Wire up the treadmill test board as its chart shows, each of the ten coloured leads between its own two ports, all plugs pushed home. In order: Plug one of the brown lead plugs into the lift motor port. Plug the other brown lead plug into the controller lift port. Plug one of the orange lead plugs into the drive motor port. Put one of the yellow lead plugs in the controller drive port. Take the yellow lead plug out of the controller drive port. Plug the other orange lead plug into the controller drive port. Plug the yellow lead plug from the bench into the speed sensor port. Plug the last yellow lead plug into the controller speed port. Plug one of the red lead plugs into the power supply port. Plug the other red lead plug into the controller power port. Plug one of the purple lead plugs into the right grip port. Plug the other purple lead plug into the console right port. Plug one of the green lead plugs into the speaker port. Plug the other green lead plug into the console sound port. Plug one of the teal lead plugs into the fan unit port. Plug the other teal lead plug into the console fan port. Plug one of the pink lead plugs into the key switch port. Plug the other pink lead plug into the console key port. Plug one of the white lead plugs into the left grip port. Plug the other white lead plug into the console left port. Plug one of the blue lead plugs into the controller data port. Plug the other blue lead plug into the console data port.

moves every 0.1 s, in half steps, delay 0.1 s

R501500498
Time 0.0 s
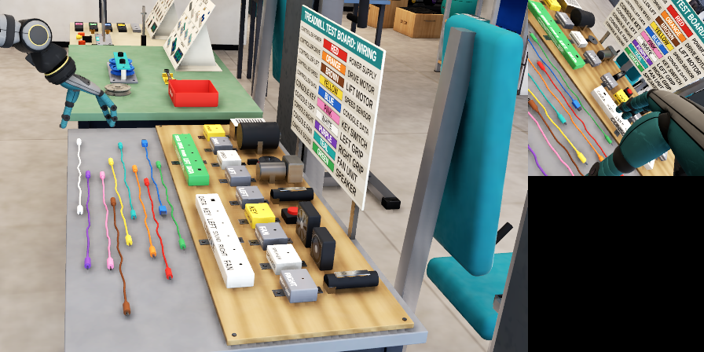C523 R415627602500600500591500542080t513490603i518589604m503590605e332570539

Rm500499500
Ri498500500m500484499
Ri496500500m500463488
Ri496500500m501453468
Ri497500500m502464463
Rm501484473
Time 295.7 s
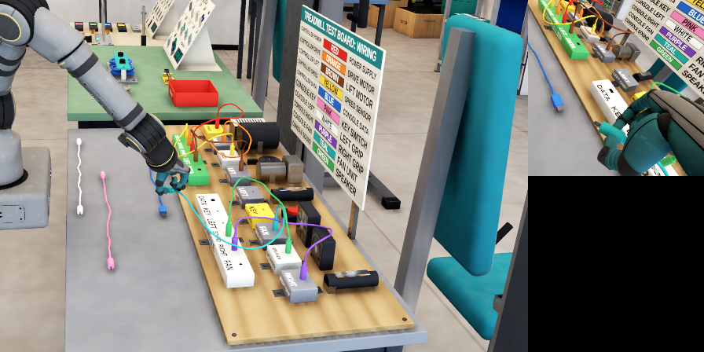C523 R460665600483597518574501567001t516528589i515547591m505538553e394564565

R598424472439476450500t501508496i501491494
R597430462440476448500t501510496i501489494
R587438444442472449500t501512494i502487492
R574448428445468449500t501514493i503486491
R553462408449464449500t502516491i503484489m500500501
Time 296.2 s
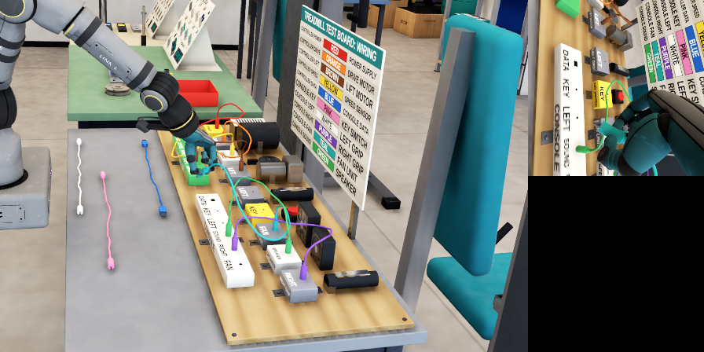C523 R479649593520595475563507577002t516528590i516548592m505538552e391558577

R532474393456460449500t502515492i503485490
R509494380469456452500t502517491i504483488
R496510375480454452500t502519489i504482486
R501530378495454452500i505481485
R515550389505456454500t502520488
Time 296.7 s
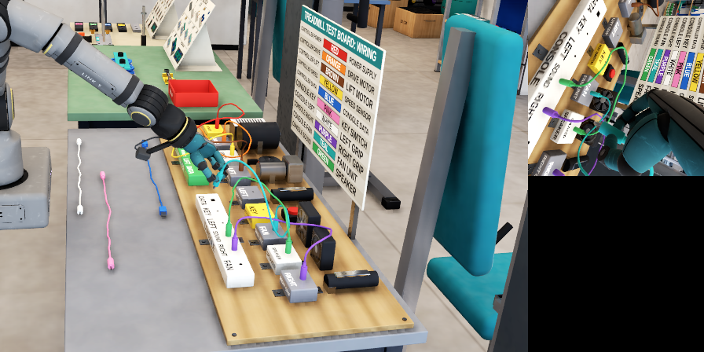C523 R489644571563567461540514590001t516529589i515547592m505538553e384566554

R539578416512464463500
R557600446512472474500
R564612484510484485500
R560612509
R544598520
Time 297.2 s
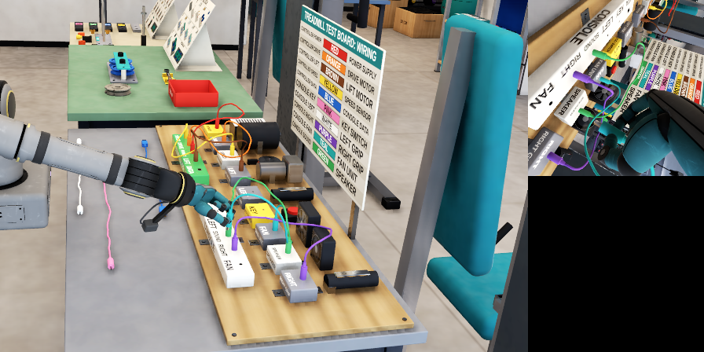C523 R498658554585550483519501598001t516529589i515547591m505538553e381607528

R528578520
R513554513500500500500
R506534506t502518489i505482486
Rt501514493i503485490m500500499
Rt500510495i502489493m500501498
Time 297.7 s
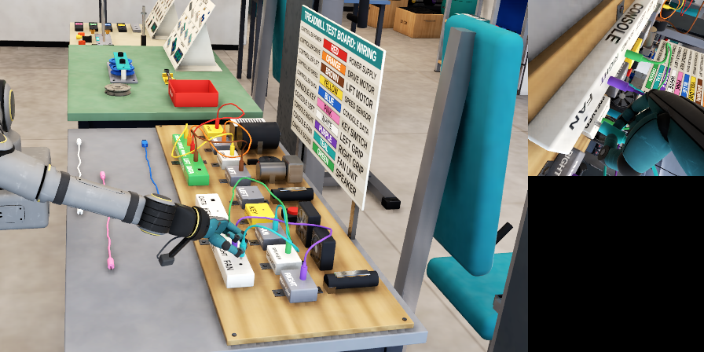C523 R504673557586549485518500598001t516529589i515547591m505538553e387621529

Rt500508497i502491495m500500499
Ri501490494
Rm500500501
hold
hold
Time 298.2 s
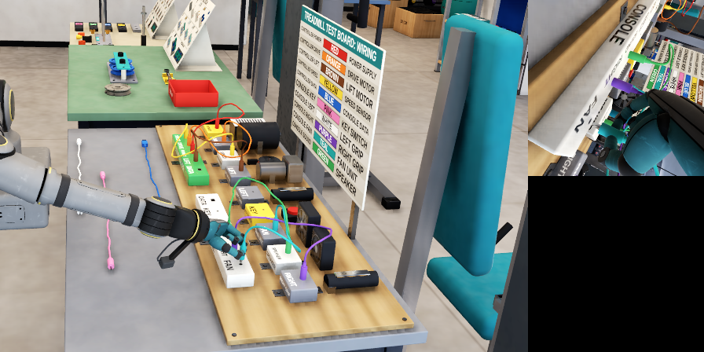C523 R504674557586549485518500598002t515528590i517547592m505538552e388622529

R501506503501500503500
R501512503500500504500
R499514502
R497512501
hold
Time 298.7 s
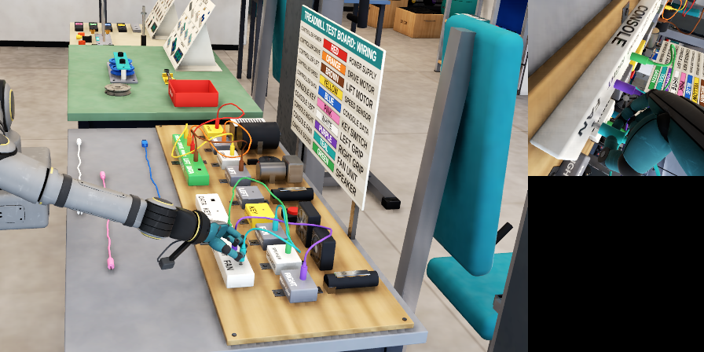C523 R504675558585550485518500598002t515528590i516547592m505538552e388621530

Rt503512495i502488493
Rt503514493i502487491
Rt503516492i503485490
Rt503518490i504483488
R500502500t504519488i505482486
